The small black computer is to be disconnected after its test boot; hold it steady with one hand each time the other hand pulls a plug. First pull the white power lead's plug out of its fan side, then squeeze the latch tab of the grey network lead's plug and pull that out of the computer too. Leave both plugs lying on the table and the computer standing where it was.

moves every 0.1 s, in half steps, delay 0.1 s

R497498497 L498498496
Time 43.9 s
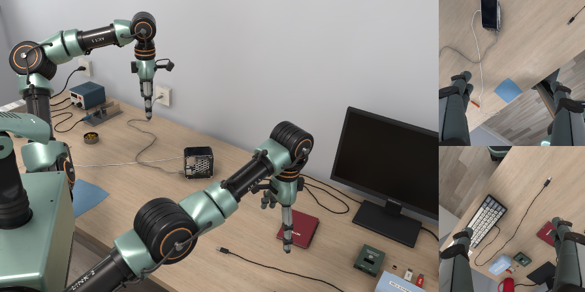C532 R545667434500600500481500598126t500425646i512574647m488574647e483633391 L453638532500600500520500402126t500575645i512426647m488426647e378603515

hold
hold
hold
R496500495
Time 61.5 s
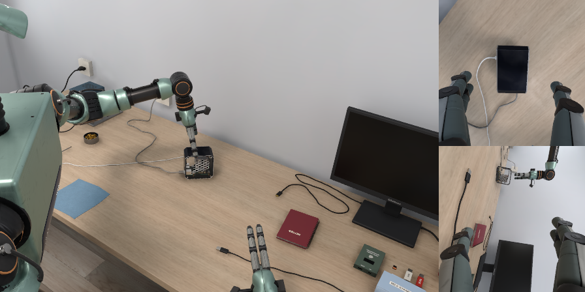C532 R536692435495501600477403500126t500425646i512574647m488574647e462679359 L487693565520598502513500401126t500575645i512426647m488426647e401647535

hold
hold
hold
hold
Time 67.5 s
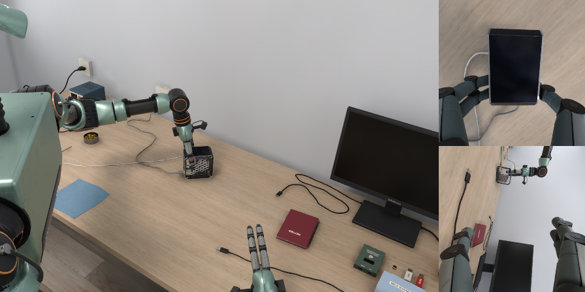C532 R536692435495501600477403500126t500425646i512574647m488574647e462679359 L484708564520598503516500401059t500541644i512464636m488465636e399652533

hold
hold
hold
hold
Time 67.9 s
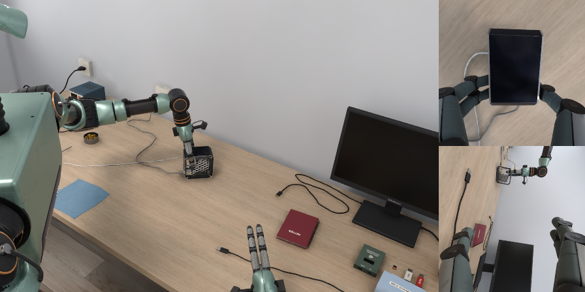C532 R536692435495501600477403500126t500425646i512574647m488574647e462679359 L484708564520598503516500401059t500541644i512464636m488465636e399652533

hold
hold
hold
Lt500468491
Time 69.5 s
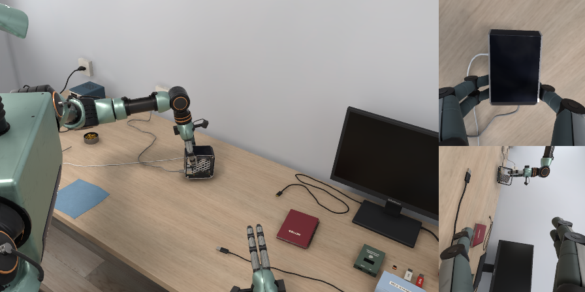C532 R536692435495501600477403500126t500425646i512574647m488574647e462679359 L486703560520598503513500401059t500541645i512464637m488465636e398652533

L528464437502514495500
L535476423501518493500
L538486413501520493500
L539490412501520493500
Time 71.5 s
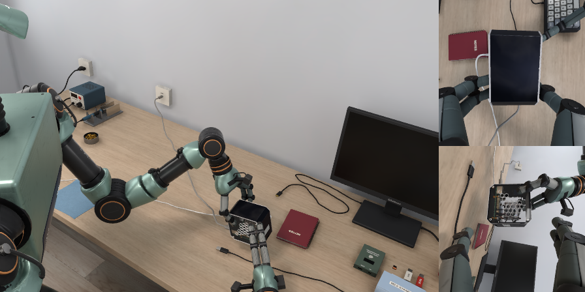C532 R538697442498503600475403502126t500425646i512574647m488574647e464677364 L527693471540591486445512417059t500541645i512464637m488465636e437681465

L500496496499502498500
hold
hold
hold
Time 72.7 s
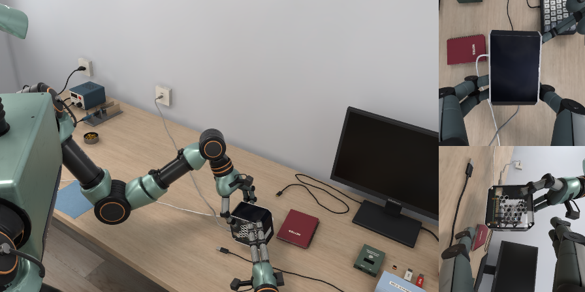C532 R538697445498503600475403503122t500431648i512570648m488570648e464676365 L527693471541590484444511418059t500541645i512464637m488465636e437681465

R496500547i500500498m500500498 L499496503494506496500
R497500545t500505501i500497501m500497501 L500496500494504496500
R497498540t500500499i500500499m500500499 L499496498494502496500
R496498532 L499496498497502497500
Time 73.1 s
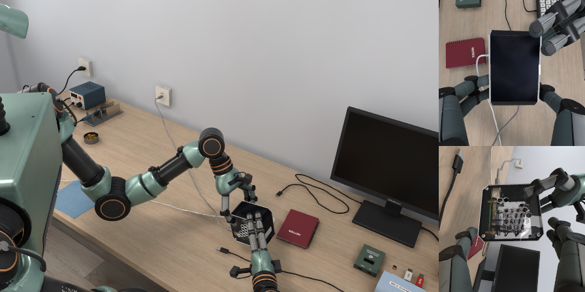C532 R538698457498503600475403503115t500434647i512566648m488566648e467672372 L528693471542588479441509420059t500541645i512464637m488465636e436682470

R496498521
R496498512
Ri500501500m500501500 L499494498499500498500
hold
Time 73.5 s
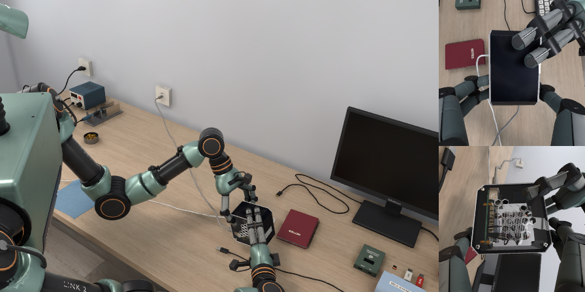C532 R538698460498503600475403503119t500431645i512568646m488568646e468671374 L528693471542588479441509420059t500541645i512464637m488465636e435682470

hold
Rt500505500i500495500m500495500
Rt500506500
Ri500495500m500495500
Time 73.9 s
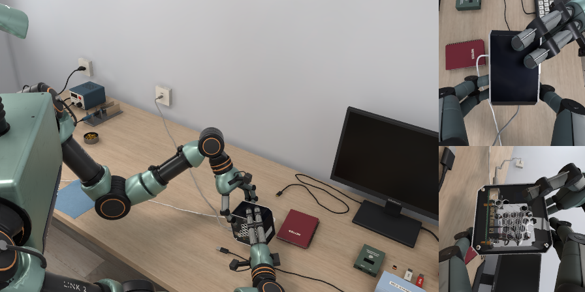C532 R538698460498503600475403503115t500434645i512566647m488566647e468671374 L528693471543588478441509420059t500541645i512464637m488465636e436682470

Rt500503500i500495500m500495500 Lm500518497
Ri500495500m500495500
Rt500502500i500495500m500495500
Rt500502500i500495500m500495500
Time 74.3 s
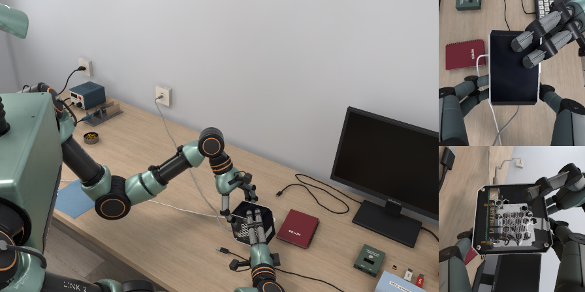C532 R538698460498503600475403503104t500438645i512560646m488560646e468671374 L528693471543588479441509420059t500541645i512464637m488465637e436682470

Rt500503500i500499500m500495500
Rt500505501i500495501m500495501
Rt500519502i500485502m500485502
Rt500533500i500474501m500475501
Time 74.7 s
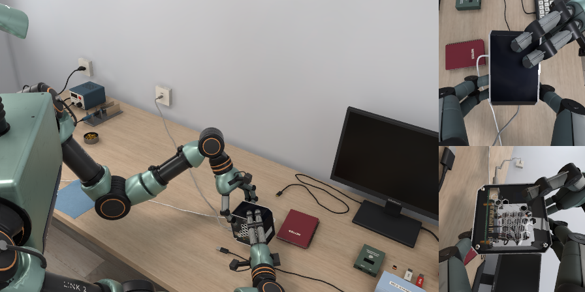C532 R538698460498503600475403503101t500439645i512558646m488558646e468671374 L528693471543588479441509420059t500541645i512464637m488465637e436682470

Rt500536499i500471500m500472500
R497496499t500537498i500470499m500470499
hold
Ri500469499
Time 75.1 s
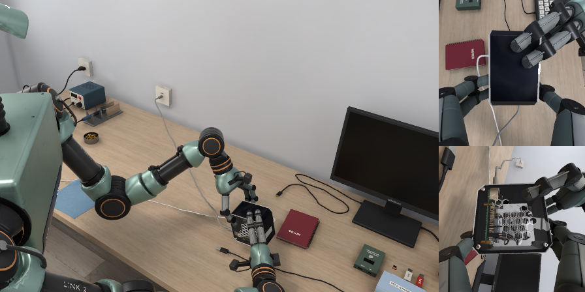C532 R538698460498503600475403503098t500442646i512557647m488557647e468671374 L528693471543588479441509420059t500541645i512464637m488465637e436682470

hold
hold
hold
hold
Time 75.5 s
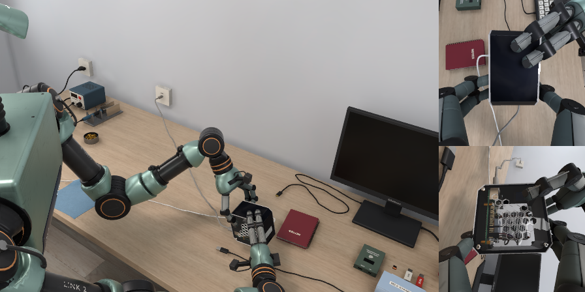C532 R538698460498503600475403503098t500442646i512557647m488557647e468671374 L528693471543588478441509420059t500541645i512464637m488465637e436682470

hold
hold
Lt500471492i500520494m500518497
Lt500485497i500510498m500509499
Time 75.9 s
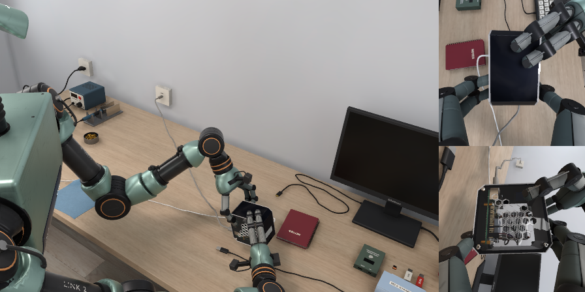C532 R538698460498503600475403503098t500442646i512557647m488557647e468671374 L528693471543588478441509420059t500541645i512464637m488465637e436682470

Lt500501500i500500501m500500501
Li500498503m500499503
L497498497t500502501i500497505m500497505
Lt500503500i500498505m500497506
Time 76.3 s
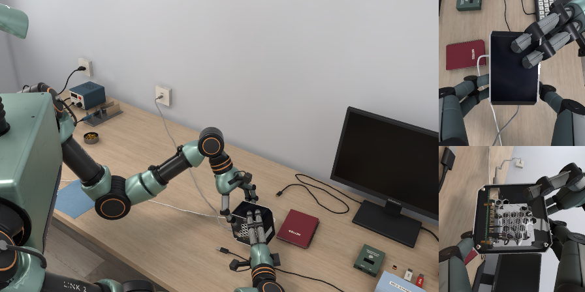C532 R538698460498503600475403503098t500442646i512557647m488557647e468671374 L528692471543588478441509420064t500543645i512462639m488463639e436682470

R497494499 Lt500509501i500492506m500492507
Lt500511501i500488505m500488506
Lt500508500i500490503m500490503
Lt500503500
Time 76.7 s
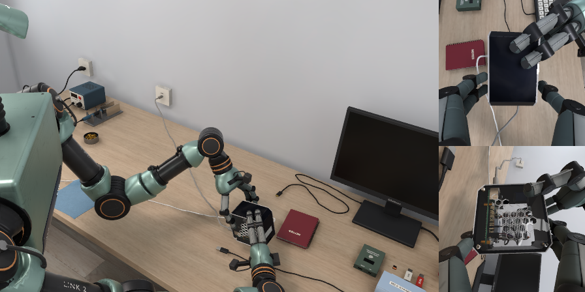C532 R538698460498503600475403503098t500442646i512557647m488557647e468671374 L528693471543588478441509420084t500553646i512451646m488452647e435682470

Lt500499500i500498500
hold
Lt500499500m500499500
L494496502499500498500
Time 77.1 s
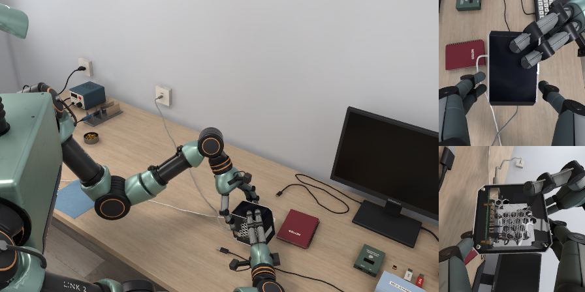C532 R538698460498503600475403503098t500442646i512557647m488557647e468671374 L528693471543588478441509420087t500553646i512449647m488449647e435682470

L486496508498500496500
L472494516497498493500
L460490523495498489500t500499500
R495494498500498500500 L451488529495498487500t500497500i500502500m500502500
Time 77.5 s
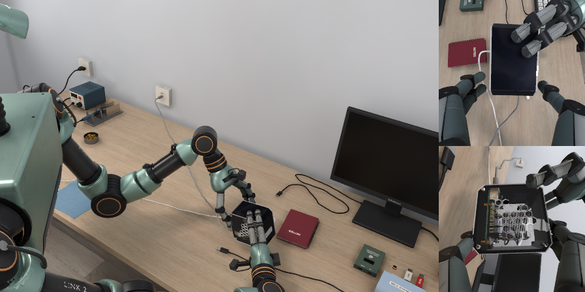C532 R538698460498503600475403503098t500442646i512557647m488557647e468671374 L524692474547585477442510419087t500553646i512448647m488449647e431683474

R493492499 L448488530495498487500t500488500i500509500m500508500
R493488499501496502500 L456490529495502483500t500496500i500505500m500504500
R489486500503494501500 L471496525496508476500t500497500m500503500
R488484498503492501500 L483502522497514473500t500490499i500508500m500509500
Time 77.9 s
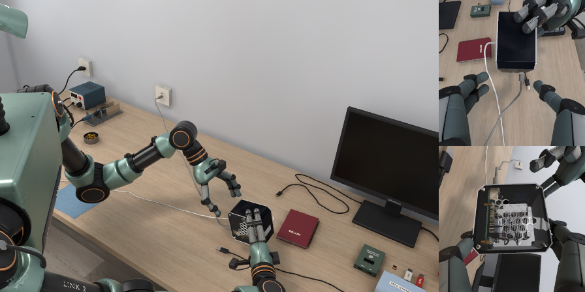C532 R536696461495503600476403502098t500442646i512557647m488557647e468670374 L514690481558577473443515420075t500546646i512454647m488453647e411684494

R487482499503492503500 L492504523498520468500t500500499i500503498m500504498
R487480499503492503500 L497504523499522466500t500500499i500504496m500504496
R487480499503490503500 L496504521501522467500t500501500i500501500m500500499
R487478499503490503500 L496502517501522467500t500489498i500507500m500507500
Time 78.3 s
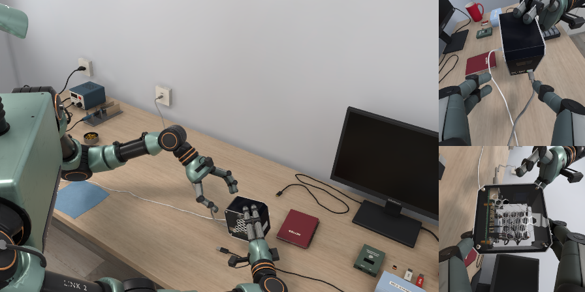C532 R534694461490501599477403499098t500441646i512557647m488557647e469670374 L514691486568563463436527428067t500544645i512459644m488459644e399679506

R487480499503492503500 L497502514501524467500t500496493i500504493m500504493
R485480500505490502500 L497500514501524467500i500502493m500503493
R485480500505490502500 L497498514501522467500t500502493i500500493m500500493
R487480499503492503500 L498496512503522466500t500499495i500502493m500502493
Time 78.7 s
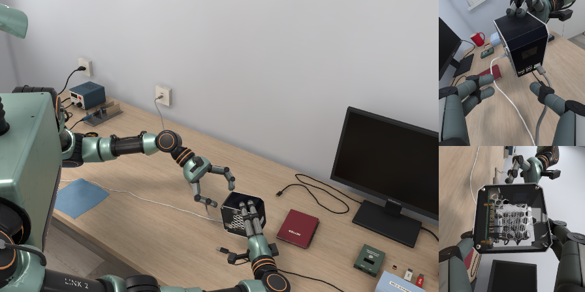C532 R531690461483498598479402495098t500442646i512557647m488557647e470669375 L514691489574546451433543440057t500538639i512464639m488464639e391673514

R486480497503492503500 L499494509503524466500t500498495i500504493m500504493
R484480498503490503500 L502492506504524468500t500493493i500504494m500504494
R485480500503490503500 L505490502504524468500t500498497i500504497m500504497
R485482500503490503500 L508488499504524468500t500494497i500504499m500504499
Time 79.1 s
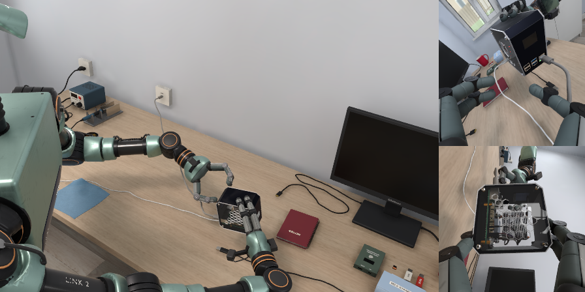C532 R528686462477496597482402491098t500441646i512557647m488557647e471668375 L514690492574529439436560452048t500533632i512468631m488468631e391672515

R487482499503492503500 L509488496506526467500t500499499i500504500m500505500
R487482499503492503500 L515490494507526469500t500493499i500505500m500505500
R488482498503492503500 L520490490505526470500t500499500i500505500m500505500
R490484498503494503500 L525492487504528468500t500496500
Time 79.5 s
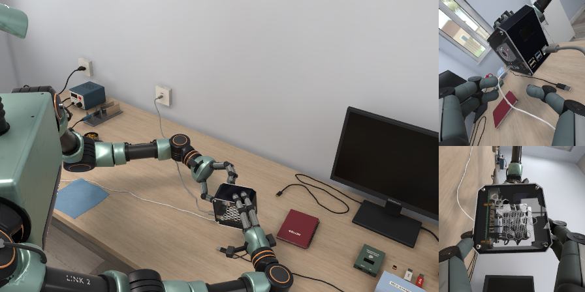C532 R526683462471493595485402488098t500441646i512557647m488557647e472666376 L517688491566514426445576465039t500529630i512473631m488473631e400675512

R492488497503496501500 L531496487506530467500t500496498i500503499m500503499
R495492498503496501500 L538498487507530469500t500490496i500506497m500506497
R497494497 L541500485505528470500t500499499i500502499m500502499
L537500485503524475500t500497499i500504499m500504499
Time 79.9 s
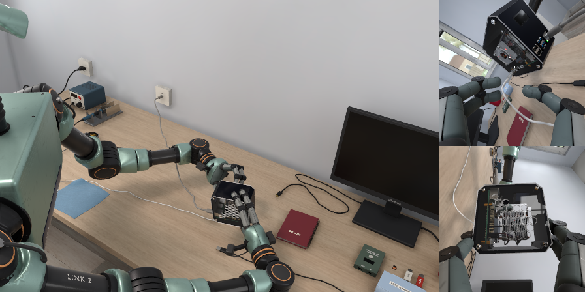C532 R525682463468491594486402486098t500441646i512557647m488557647e473665377 L524687488550502413459589479027t500523627i512478629m488478629e420676506

R496496495500500500500 L524498486502518484500t500503502i500497502m500497502
L511498491503512492500
R495496498 Li500497501
hold
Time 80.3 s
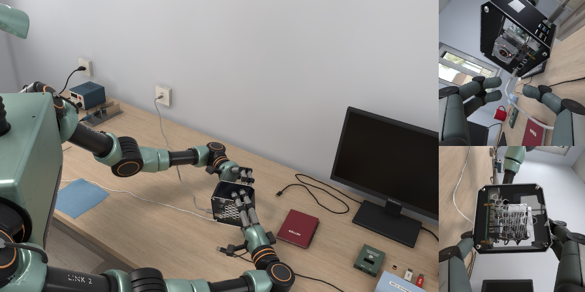C532 R525682462468492594486402487098t500441646i512557647m488557647e472666377 L529687486539498408467593484030t500524629i512477631m488477631e438669503

hold
hold
hold
L497496497
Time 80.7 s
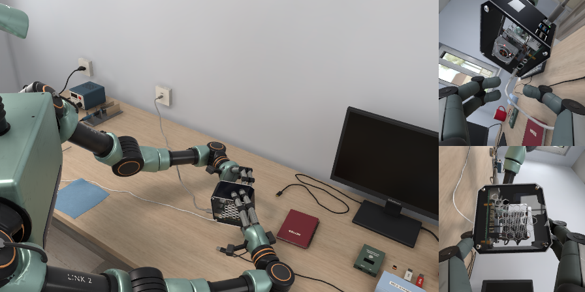C532 R525682463468492594486402487098t500441646i512557647m488557647e472666377 L529688486539498408466593484031t500525629i512476631m488476631e438669503

R498496494 L496494495
L496494495
hold
L497496497499500498500
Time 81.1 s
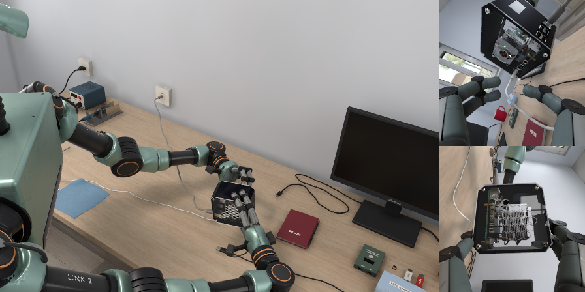C532 R525682462468492594486402487098t500441646i512557647m488557647e472666377 L529687486539498408466593484031t500525629i512476631m488476631e437669503

hold
hold
hold
hold
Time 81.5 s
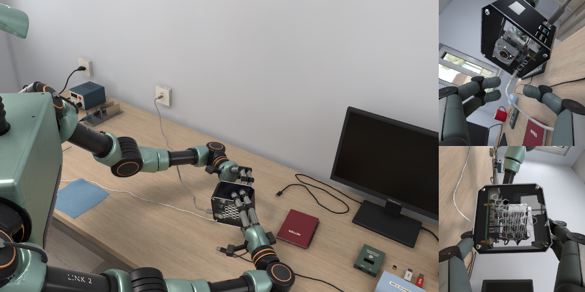C532 R525682462468492594486402487098t500441646i512557647m488557647e472666377 L529687486539498408467593484031t500525629i512476631m488476631e437669503

hold
hold
L504498490t500499500i500501500m500501500
L510498483
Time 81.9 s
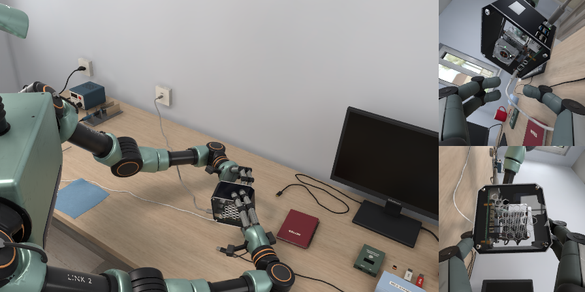C532 R525682462468492594486402487098t500441646i512557647m488557647e472666377 L529687486539498408467593484031t500525629i512476631m488476631e437669503

L517498473499500503500
L521498467t500497500i500503500m500503500
L519498468t500496499i500503499m500503499
L512498471t500498500i500503500m500503500
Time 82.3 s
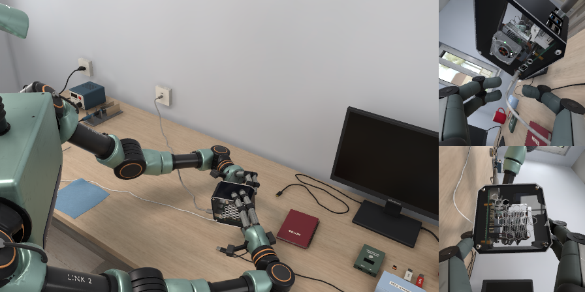C532 R525682462468492594486402487098t500441646i512557647m488557647e472666377 L533688480539497408466592483027t500523629i512478630m488478631e440669500

L503500475t500501500i500501500m500501500
L497500477t500497499i500504499m500504499
L495498483t500498500i500503500m500503500
L497498488t500496500i500504500m500505500
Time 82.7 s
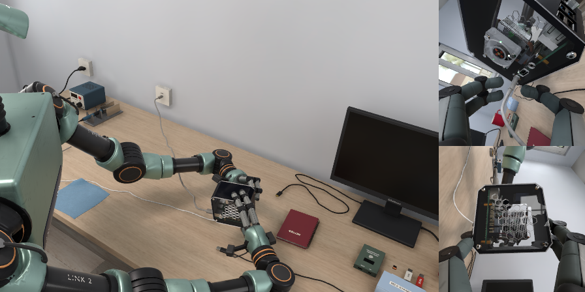C532 R525682462468492594486402487098t500442646i512557647m488557647e472666377 L534688476539498408466592483022t500521628i512481630m488481630e441671497

L498496490t500497502i500503501
L497494493498500501500
Lt500499500i500502499m500502499
Lt500494497i500507497m500507497
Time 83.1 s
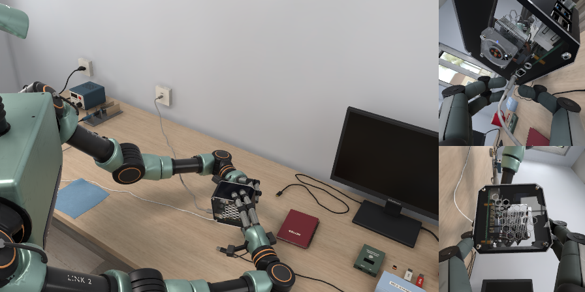C532 R525681462468492594486402487098t500442646i512557647m488557647e472666376 L534689475539498408465592483016t500518629i512484631m488485630e440671497

Lt500488493i500511494m500511494
Lt500485491i500514493m500514493
Lt500487494i500511495m500511495
Li500511496m500507499
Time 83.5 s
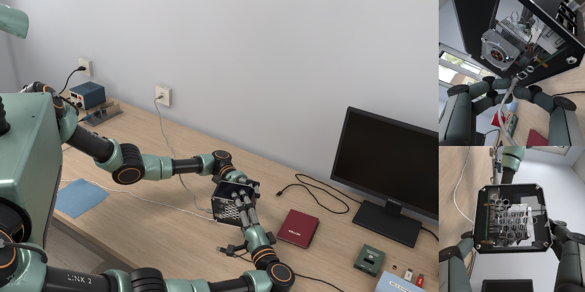C532 R525682462468492594486402487098t500442646i512557647m488557647e472666377 L534688475539497408465592483000t500510625i512490627m488496625e440671496

Lt500492497i500511496m500501503
L498496496t500491495i500513494m500503500
Lt500489493i500514492m500504498
Lt500488492i500515491m500505497
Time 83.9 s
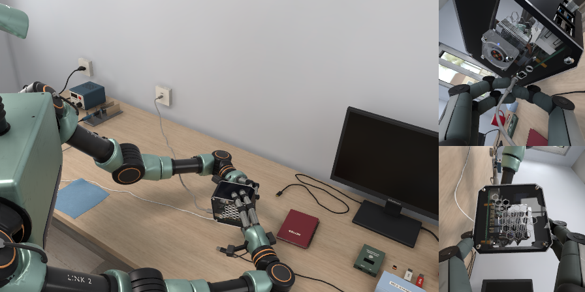C532 R525682462468492594486402487098t500442646i512557647m488557647e472666377 L534688475539497408465592483000t500509627i512490630m488499626e440671496

Lt500486491i500517490m500507496
hold
Lt500486491i500518490
L500494500m500507496
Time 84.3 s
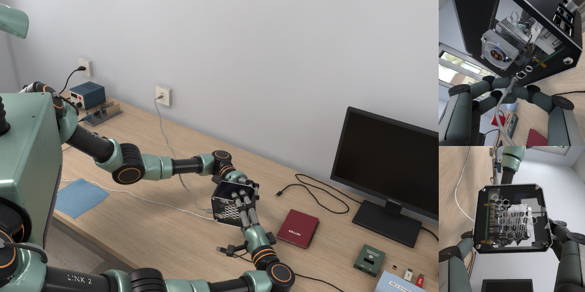C532 R525682462468492594486402487098t500442646i512557647m488557647e472666377 L534688475539497408465592483000t500508627i512490630m488500626e440671496

L503494507
R495496498 L503492512t500485490i500519489
L504492516
L504492516t500484489i500518489m500508495
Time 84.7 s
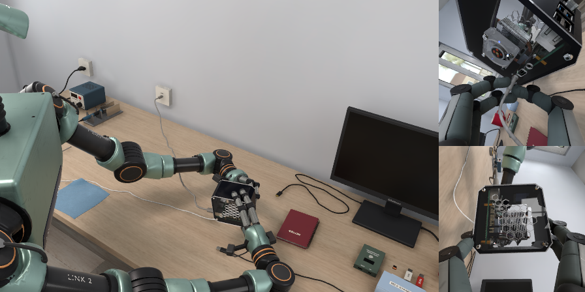C532 R525681463468491594485402486098t500442646i512557647m488557647e472666377 L534688476539497408465592483000t500508628i512491632m488501627e441670497

L504492516
L503492518t500484489i500519488
L503492518
L500494511
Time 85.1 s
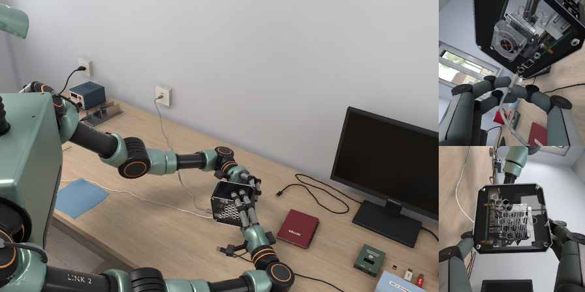C532 R525682462468491594486402486098t500442646i512557647m488557647e472666377 L536687480539497408466592483000t500507628i512491633m488501627e444667499

L500494511t500484488i500520487m500509494
L499496509
L499496503
hold
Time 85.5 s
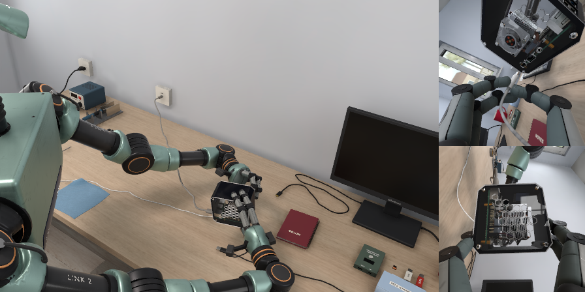C532 R525682462468492594486402487098t500442646i512557647m488557647e472666377 L537687483539497408466592483000t500507628i512491633m488502627e446664500

hold
hold
hold
hold
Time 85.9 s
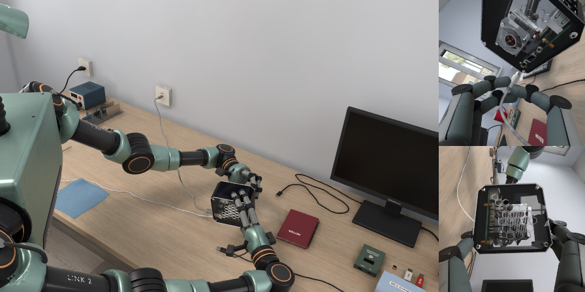C532 R525682462468492594486402487098t500442646i512557647m488557647e472666377 L537687483539497408466592483000t500507628i512491633m488502628e447664500

hold
L495500504503498503500
L495506513508496508500
L490516524514494512500
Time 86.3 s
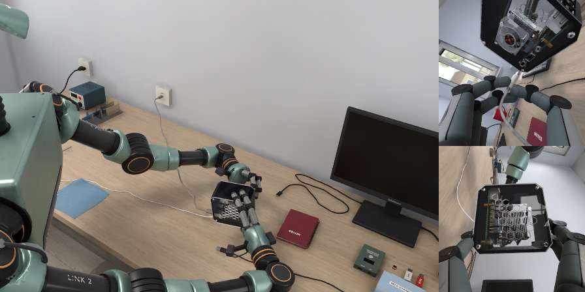C532 R525682462468492594486402487098t500442646i512557647m488557647e472666377 L536688484540500408464592484000t500507628i512491633m488502628e446664500

L488522529519490516500
L483528527524486521500
L479530524524486522500
L478532520525486524500
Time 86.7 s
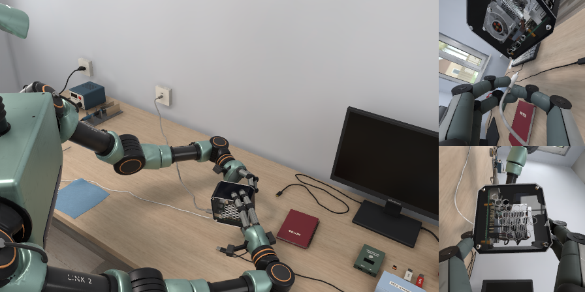C532 R525682462468492594486402487098t500442646i512557647m488557647e472666377 L534694490546519413453588494000t500507628i512491633m488502628e439668503

L479530517524486522500
L479530517524486522500
L478532520525486524500
L478532520524486522500
